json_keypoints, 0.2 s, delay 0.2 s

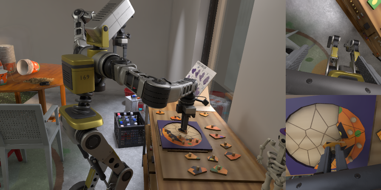R 275 -433 80, 1 -1 -100, -47 -88 0, 11. L 287 184 310, 0 0 -100, 0 -100 0, 110. Base. Camera -435 -988 549, 59 73 -34, 79 -61 6
{"right": {"points": [274.2, -431.7, 199.9, 282.4, -419.4, 79.8, 267.9, -446.4, 79.9]}, "left": {"points": [287.5, 184.0, 430.1, 287.3, 119.0, 310.1, 287.4, 249.0, 310.1]}, "base": [0.0, 0.0, 0.000]}

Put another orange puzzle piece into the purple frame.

{"right": {"points": [272.0, -392.3, 196.9, 278.5, -385.0, 76.9, 265.3, -400.0, 76.9]}, "left": {"points": [287.5, 184.0, 430.0, 287.4, 119.0, 310.1, 287.5, 249.0, 310.0]}}
